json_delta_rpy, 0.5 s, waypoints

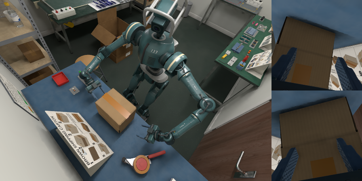R 511 -46 114, -11 83 -55, -99 -13 0, 70. L 449 356 120, 28 -76 -58, 93 35 -1, 70. Base. Camera 740 477 1019, -44 -36 -82, -75 65 11

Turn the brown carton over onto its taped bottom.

{"right": {"position": {"x": 0.1, "y": -0.1, "z": 0.0}}, "left": {"position": {"x": 16.6, "y": -71.4, "z": -3.9}, "rotation": {"roll": -2.2, "pitch": -2.1, "yaw": -12.4}}}
